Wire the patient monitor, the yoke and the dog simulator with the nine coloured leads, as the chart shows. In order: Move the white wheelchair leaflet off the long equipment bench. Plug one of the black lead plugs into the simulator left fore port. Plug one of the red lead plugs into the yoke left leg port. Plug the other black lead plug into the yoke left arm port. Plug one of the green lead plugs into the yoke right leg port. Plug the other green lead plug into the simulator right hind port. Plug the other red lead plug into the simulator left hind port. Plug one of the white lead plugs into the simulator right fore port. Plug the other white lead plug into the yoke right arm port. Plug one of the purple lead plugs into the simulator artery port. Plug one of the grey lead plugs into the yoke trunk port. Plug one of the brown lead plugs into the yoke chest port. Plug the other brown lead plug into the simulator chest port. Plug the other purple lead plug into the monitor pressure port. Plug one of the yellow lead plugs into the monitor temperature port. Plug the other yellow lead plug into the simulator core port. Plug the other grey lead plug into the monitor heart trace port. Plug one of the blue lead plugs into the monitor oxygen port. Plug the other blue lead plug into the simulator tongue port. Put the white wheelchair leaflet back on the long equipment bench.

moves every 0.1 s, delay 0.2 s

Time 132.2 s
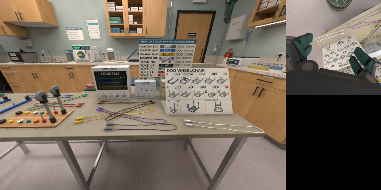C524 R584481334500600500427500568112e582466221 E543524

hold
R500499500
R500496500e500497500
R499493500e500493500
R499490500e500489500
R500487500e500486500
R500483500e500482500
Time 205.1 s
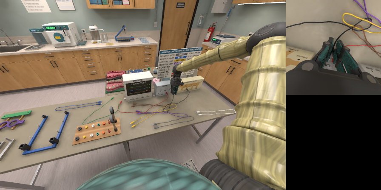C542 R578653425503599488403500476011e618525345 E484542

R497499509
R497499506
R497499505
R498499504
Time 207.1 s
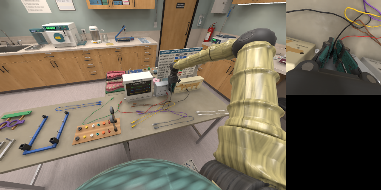C542 R576654435503599487403499476011e613529350 E484542

R497499508
R497499510503500500500
hold
R498499508
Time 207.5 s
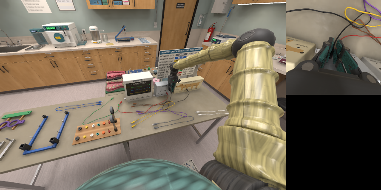C542 R576654436503599487403500476011e612530351 E484542

R499499503502500500500
R500499499501500500500
R500499498
R500499498500500500511
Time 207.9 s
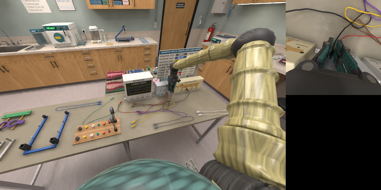C542 R576654435503599488403500476011e613529350 E484542

hold
R500499498
R501499499
hold
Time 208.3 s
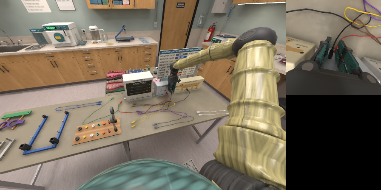C542 R576654434503599488403500476023e613528349 E484542

hold
R499500500
R498500500
hold
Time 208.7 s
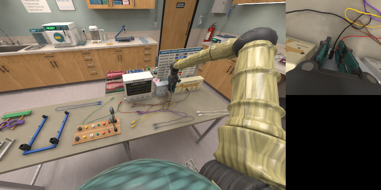C542 R576654434503599488403500476023e613529349 E484542

hold
hold
R499494498e505499497
R500488496
R503481487
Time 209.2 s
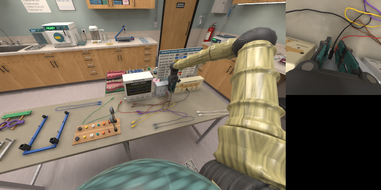C542 R576654434503599488403500476023e614529349 E484542

R502476476
R485479470
R465486468500500500500e496480490
R451495474e483485500
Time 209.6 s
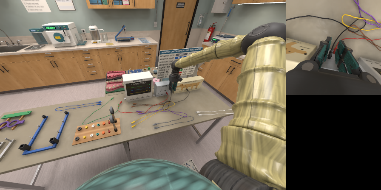C542 R576646427503599488403500476023e617521343 E484542

R444500481e472488509
R442502484e467490512
R442503484e466492512
R442503483e465494512
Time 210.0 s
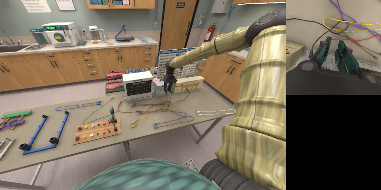C542 R555644417503599488403500476023e607515345 E484542

R441502484e463494512
R441503484e462495511
R442503484e461496510
R442502484e461497509
